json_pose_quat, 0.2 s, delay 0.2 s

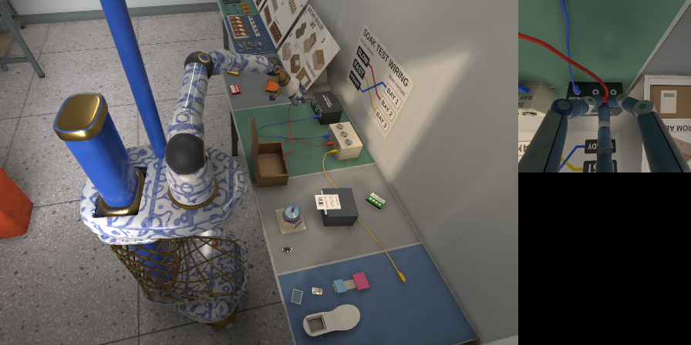R 492 534 891, 59 15 -79, 18 93 32, 4, tips 0 -12 145, 10 7 145, -5 2 143. Base. Camera 208 -568 1808, 6 60 -80, 100 -5 4
{"arm": {"position": [0.492, 0.534, 0.891], "rotation": [0.295, 0.137, 0.937, 0.125], "gripper": 0.004, "thumb": [0.000, -0.012, 0.145], "index": [0.010, 0.007, 0.145], "middle": [-0.005, 0.002, 0.143]}, "base": [0.000, 0.000, 0.000]}

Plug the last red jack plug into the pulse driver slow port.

{"arm": {"position": [0.514, 0.566, 0.870], "rotation": [0.320, 0.163, 0.925, 0.127], "gripper": 0.001, "thumb": [0.001, 0.006, 0.134], "index": [-0.006, -0.014, 0.130], "middle": [-0.004, 0.001, 0.142]}}
